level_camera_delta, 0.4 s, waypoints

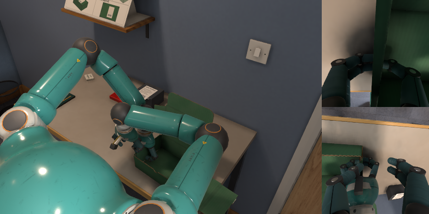R -107 773 758, 3 95 32, -87 -13 48, 54, tips 0 -36 145, 12 36 146, -12 36 146. L -47 862 777, 0 100 0, 77 0 -64, 4, tips 0 12 129, 12 -9 130, -12 -9 130. Base. Camera 871, 1 61 79, 100 -2 0

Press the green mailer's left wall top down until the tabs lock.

R503503502507499506498t500500498i500500497m500500497 L500500500500500500496t500488493i500513492m500514490 B500500500
